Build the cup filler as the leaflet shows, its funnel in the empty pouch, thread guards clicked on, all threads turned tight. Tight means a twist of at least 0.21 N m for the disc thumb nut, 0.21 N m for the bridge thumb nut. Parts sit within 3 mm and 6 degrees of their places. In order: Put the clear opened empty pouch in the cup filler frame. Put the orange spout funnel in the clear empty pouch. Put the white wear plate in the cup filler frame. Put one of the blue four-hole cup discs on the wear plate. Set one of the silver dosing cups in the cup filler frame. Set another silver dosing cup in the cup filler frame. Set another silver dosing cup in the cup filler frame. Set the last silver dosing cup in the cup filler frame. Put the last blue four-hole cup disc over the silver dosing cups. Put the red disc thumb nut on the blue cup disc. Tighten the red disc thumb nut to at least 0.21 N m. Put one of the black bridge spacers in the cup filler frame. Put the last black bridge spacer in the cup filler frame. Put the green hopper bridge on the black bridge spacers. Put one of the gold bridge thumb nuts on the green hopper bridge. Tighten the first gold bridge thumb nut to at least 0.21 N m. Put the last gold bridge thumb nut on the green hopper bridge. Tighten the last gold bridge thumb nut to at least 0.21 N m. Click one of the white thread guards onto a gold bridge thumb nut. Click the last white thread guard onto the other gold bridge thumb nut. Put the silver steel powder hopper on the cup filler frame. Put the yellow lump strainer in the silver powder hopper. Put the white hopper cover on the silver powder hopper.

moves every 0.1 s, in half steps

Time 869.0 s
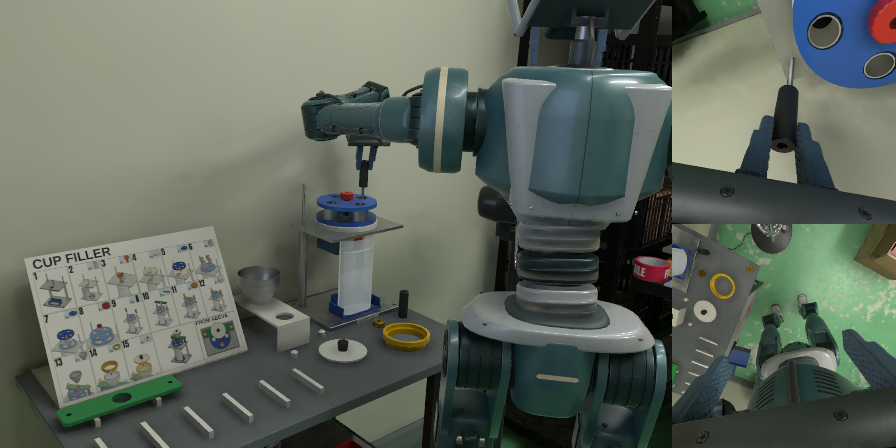C516 R613512587500600500598500481110e681474558 L519587689493591541401500483022e494543598

hold
L502516499
L502534499
L502552499
L502560499
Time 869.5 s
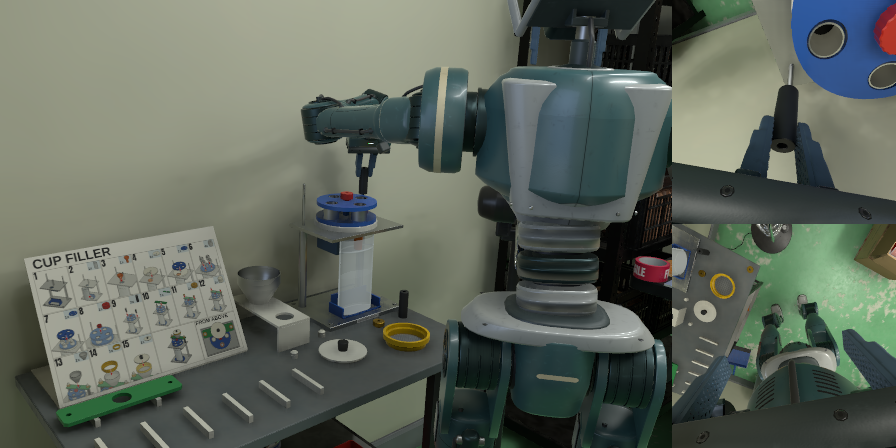C516 R613512587500600501598501481110e681474558 L519593689493591541401500483022e494546598

L503558498
L503550498
L503536498
L503526498
hold
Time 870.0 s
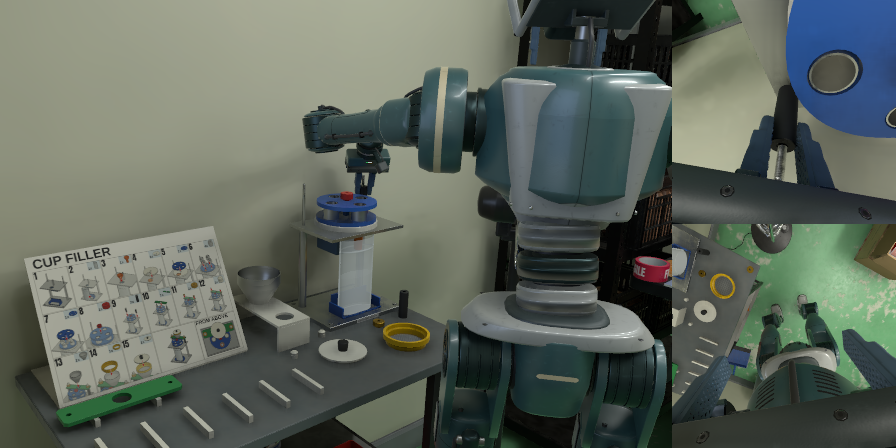C516 R613512587500600501598501481110e681474558 L519605690493591541401500483022e495550598

L503504498
hold
hold
L503500498500500500514
hold
hold
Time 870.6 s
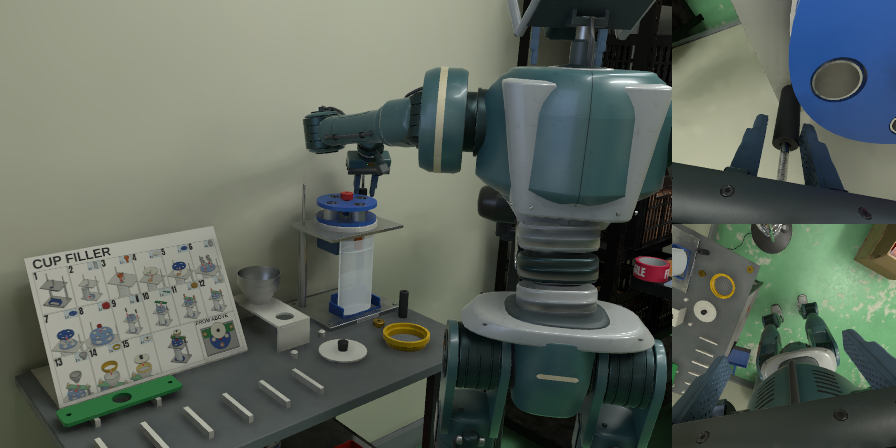C516 R613512587500600501598501481110e681474558 L520606689494591541401501483036e495551598

hold
hold
hold
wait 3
L502478499
L502456499
